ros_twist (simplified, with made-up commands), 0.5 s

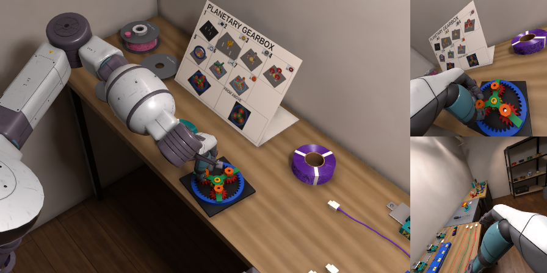R 647 -413 273, 77 14 -62, 16 -99 -2, 119, tips 21 -14 152, 30 130 154, 6 130 155. L 676 208 52, 1 1 -100, -66 -75 -1, 19, tips 21 -38 153, 34 -78 155, 9 -77 155. Base. Camera 318 -625 1143, 27 63 -72, 92 -39 0

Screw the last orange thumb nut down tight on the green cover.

right_twist: {linear: {x: 0.000, y: 0.000, z: 0.000}, angular: {x: 0.00, y: 0.00, z: 0.00}}
right_gripper: {position: 0.119}
right_thumb: {thumb_x: 0.000, thumb_y: 0.000, thumb_z: 0.000}
right_index: {index_x: 0.000, index_y: 0.000, index_z: 0.000}
right_middle: {middle_x: 0.000, middle_y: 0.000, middle_z: 0.000}
left_twist: {linear: {x: -0.001, y: 0.002, z: -0.002}, angular: {x: 0.01, y: 0.02, z: -0.62}}
left_gripper: {position: 0.000}
left_thumb: {thumb_x: 0.004, thumb_y: -0.030, thumb_z: -0.012}
left_index: {index_x: -0.003, index_y: 0.012, index_z: -0.005}
left_middle: {middle_x: -0.002, middle_y: 0.015, middle_z: -0.006}
cmd_vel: {linear: {x: 0.000, y: 0.000}, angular: {z: 0.000}}
